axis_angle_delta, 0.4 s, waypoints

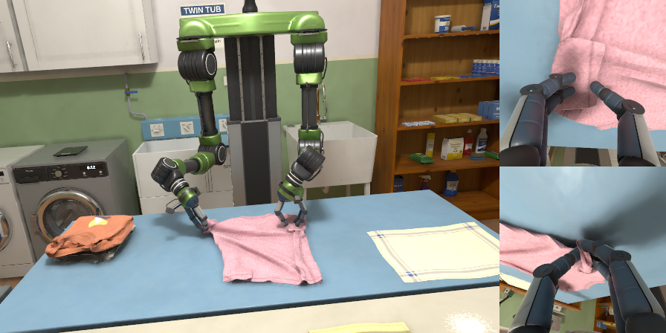R 415 -235 891, 5 40 -92, -85 -47 -25, 0, tips 0 -6 146, 12 5 147, -12 6 148. L 418 70 879, 0 0 -100, 0 -100 0, 21, tips 0 20 146, 12 -18 147, -12 -18 147. Base. Camera 1541 -138 1458, -95 6 -31, 8 99 -6

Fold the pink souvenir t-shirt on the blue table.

right position: 0.0 0.0 0.0; thumb: 0.0 2.9 -1.8; index: 0.0 -2.3 -1.2; middle: 0.0 -2.5 -1.4
left position: 0.0 0.0 -0.3; gripper: 2.1; thumb: 0.0 0.0 0.0; index: 0.0 0.0 0.0; middle: 0.0 0.0 0.0
base: 0.0 0.0 0.0
